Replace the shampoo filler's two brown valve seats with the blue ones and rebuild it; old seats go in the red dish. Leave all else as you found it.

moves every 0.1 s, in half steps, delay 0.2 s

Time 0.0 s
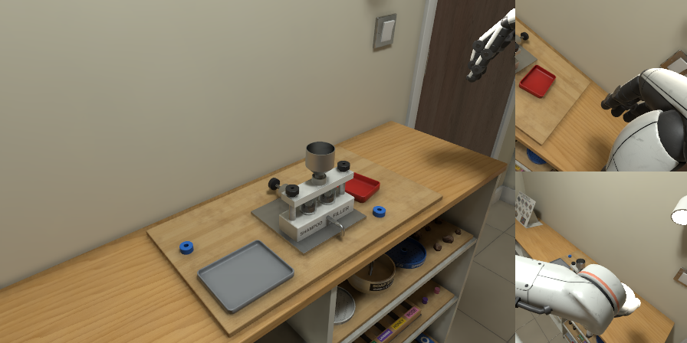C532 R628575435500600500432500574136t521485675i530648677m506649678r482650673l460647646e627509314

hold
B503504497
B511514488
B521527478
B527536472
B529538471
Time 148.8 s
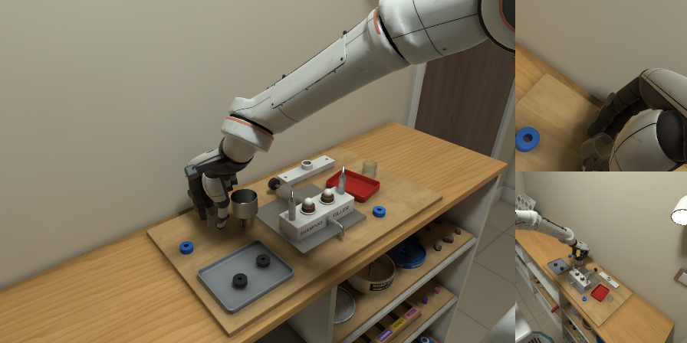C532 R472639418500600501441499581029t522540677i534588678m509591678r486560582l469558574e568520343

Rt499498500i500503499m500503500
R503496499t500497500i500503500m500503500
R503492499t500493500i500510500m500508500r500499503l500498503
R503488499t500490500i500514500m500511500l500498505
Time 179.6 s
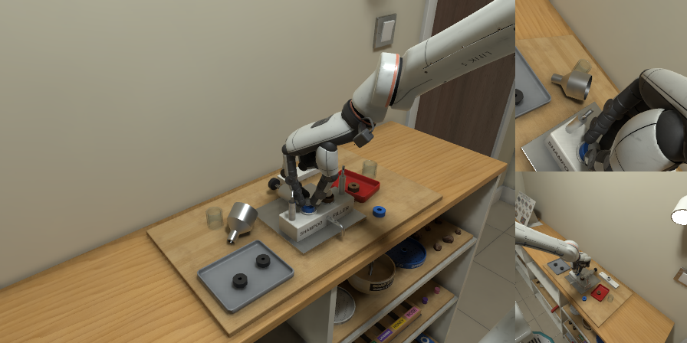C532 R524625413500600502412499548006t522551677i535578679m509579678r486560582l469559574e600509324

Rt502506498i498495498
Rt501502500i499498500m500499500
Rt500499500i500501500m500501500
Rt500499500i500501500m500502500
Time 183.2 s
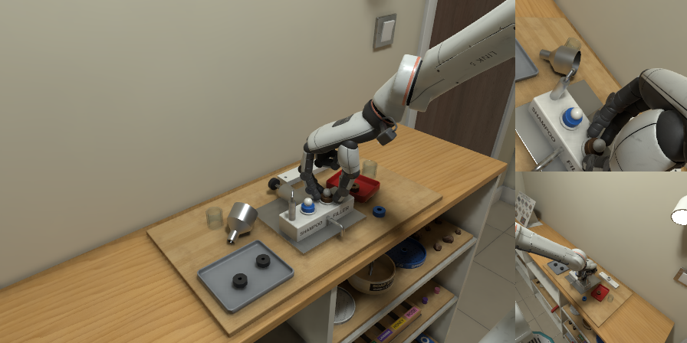C532 R535628421500600502412499548022t522545677i534587678m509589678r486557594l470555585e600509328

Rt502511498i499497499m500494499r500500496l501501496
Rr500500496
Ri499496498r500500496l501501496
Rt501511497i499494498m499493497r500500496l501501497
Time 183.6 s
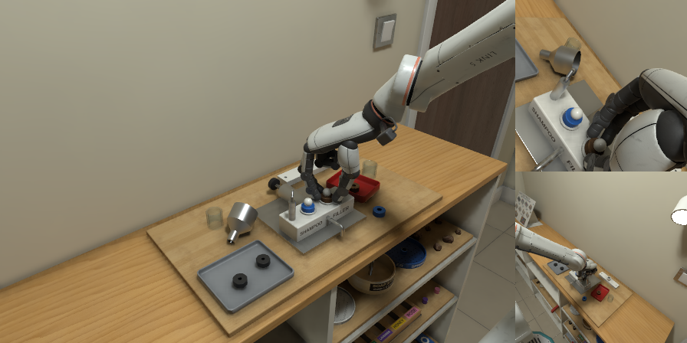C532 R535628421499600502412499548020t521547677i534587678m509588678r486557590l470556581e600509328

R501498498t502512496m499492497r500501496l501501497
R501496498r500501496l500501497
R503492499r500501496l500501497
R503486499t502511497r500501496l500501497
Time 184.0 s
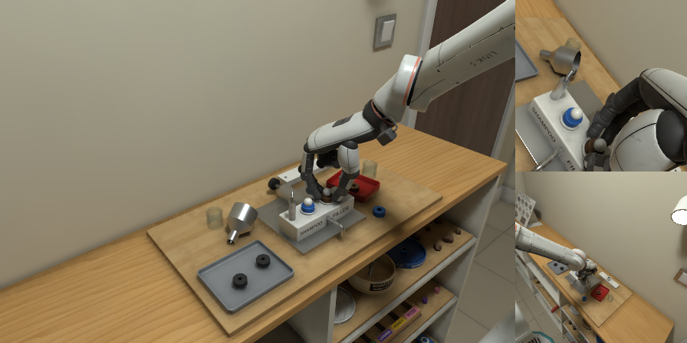C532 R535628421500600502412499548019t521547676i534587678m509588678r486558586l470557578e600509328

R501480498
R500474500t501511497r499501497l500501497
R502466501
R504458502
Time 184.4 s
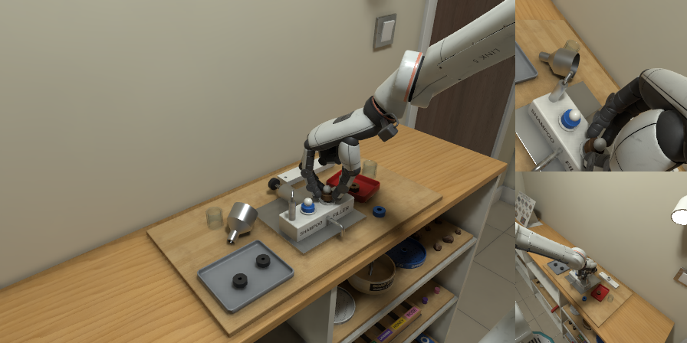C532 R535624421499600502412499548019t522547676i534587678m508587678r486559581l469559574e601509326

R504444505r500502499
R506436510
R515440519498498499500
R522448532
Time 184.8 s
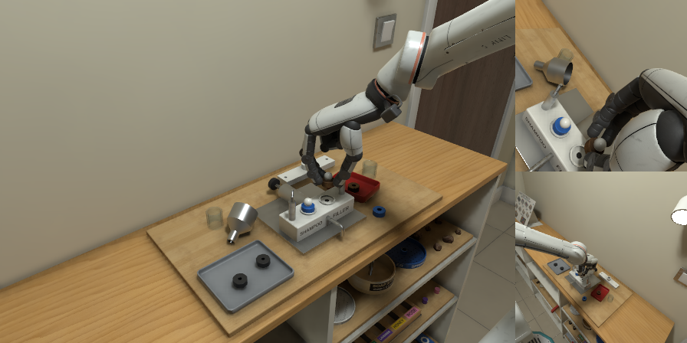C532 R536613423499600502412498548019t522547676i534587678m508587678r486560580l469559572e602509321

R531470545
R536496552
R538518553
R535530550
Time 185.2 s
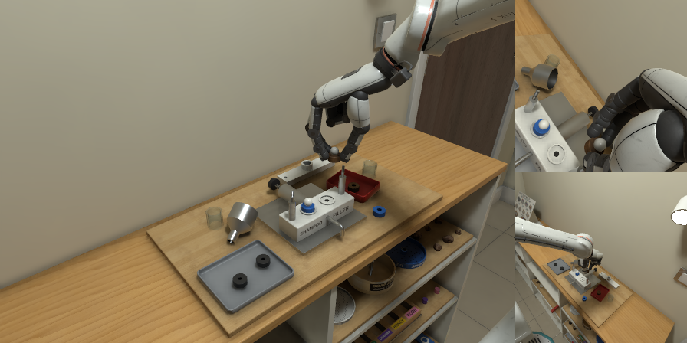C532 R542606431500600501412499547019t522547676i534587678m508587678r486561580l469559572e601509326

R533538546
R532544543
R528546541
R527548539
